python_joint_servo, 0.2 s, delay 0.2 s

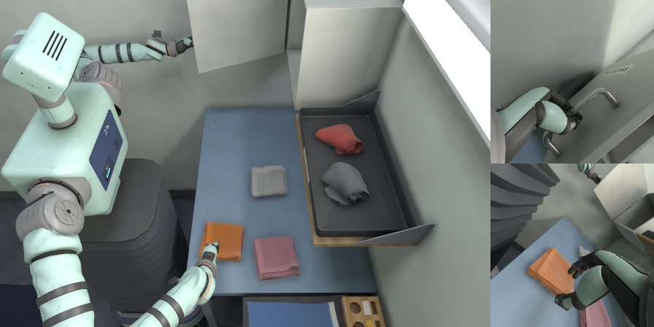R joints 34 71 -62 116 111 -34 -46, 339 -176 102, 4 20 -98, 18 96 21, 40, tips 13 13 104, 17 65 105, 4 66 105. L joints -58 54 48 125 28 12 136, 296 514 422, 80 -58 14, -59 -81 -1, 0, tips 12 -39 102, 18 -41 105, 3 -36 102. Torso joints 335. Base. Camera 468 -588 1072, -2 63 -77, 100 1 -2
right.servo_j([0.586, 1.241, -1.087, 2.017, 1.945, -0.593, -0.799])
right.gripper.move(0.040)
right.move_thumb(0.013, 0.013, 0.104)
right.move_index(0.017, 0.065, 0.105)
right.move_middle(0.004, 0.066, 0.105)
left.servo_j([-1.006, 0.945, 0.843, 2.178, 0.495, 0.210, 2.365])
left.gripper.move(0.000)
left.move_thumb(0.012, -0.039, 0.102)
left.move_index(0.018, -0.041, 0.105)
left.move_middle(0.003, -0.036, 0.102)
torso.move(0.335)
base.move(0.000, 0.000, 0.000)

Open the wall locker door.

right.move_index(0.018, 0.065, 0.105)
left.servo_j([-1.006, 0.937, 0.853, 2.154, 0.502, 0.201, 2.365])
left.move_thumb(0.016, -0.059, 0.091)
left.move_index(0.015, -0.023, 0.096)
left.move_middle(0.004, -0.032, 0.101)
